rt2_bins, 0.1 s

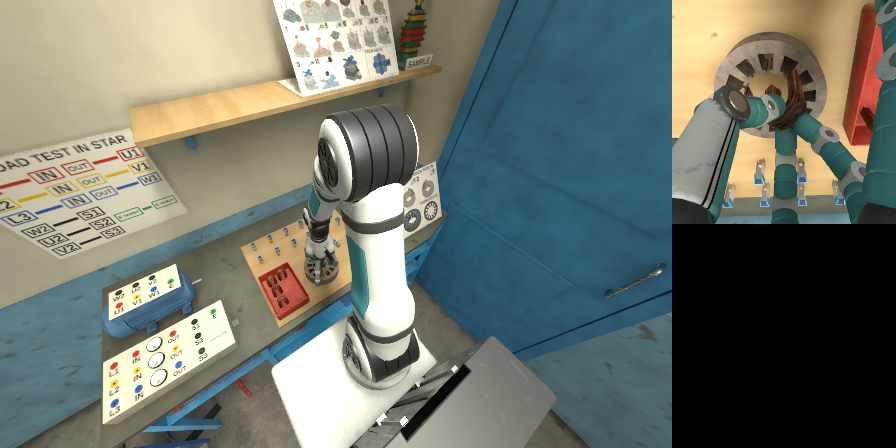R 422 -69 154, 0 0 -100, 84 54 0, 12, tips 0 -12 146, 90 -29 145, 8 13 146, -8 13 146, -93 -30 144. Base. Camera 6 143 886, 55 -37 -75, -56 -83 0

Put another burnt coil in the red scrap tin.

0 126 147 128 128 129 109 236 128 128 128 128 128 128 128 128 128 128 128 128 128 128 128 128 128 128
